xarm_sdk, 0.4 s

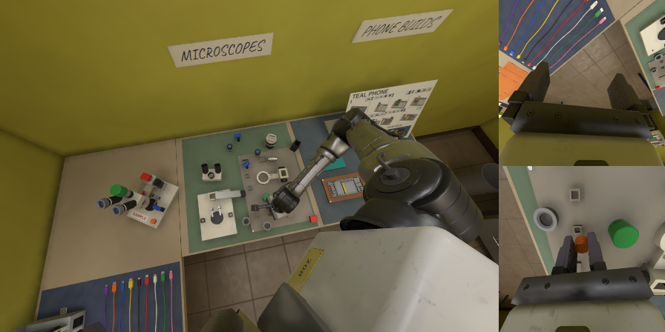R 189 -191 824, 10 18 -98, 86 -51 -1, 20. L 325 375 1142, 0 0 -100, 0 -100 0, 94. Base. Head -50 69. Camera 196 -43 1646, 23 -28 -93, -77 -64 0
right.set_servo_cartesian([188.8, -190.6, 824.1, -179.4, -11.7, 59.0])
right.set_gripper_position(184)
left.set_servo_cartesian([324.7, 374.8, 1142.3, -180.0, 0.0, 0.0])
left.set_gripper_position(850)
base.move(0.0, 0.0, 0.0)
head.move(-50.0, 68.7)

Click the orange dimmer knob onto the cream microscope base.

right.set_servo_cartesian([238.4, -93.8, 828.1, -179.7, -4.7, 63.9])
right.set_gripper_position(3)
left.set_servo_cartesian([324.8, 375.0, 1142.4, -180.0, 0.0, 0.0])
head.move(-49.9, 68.7)
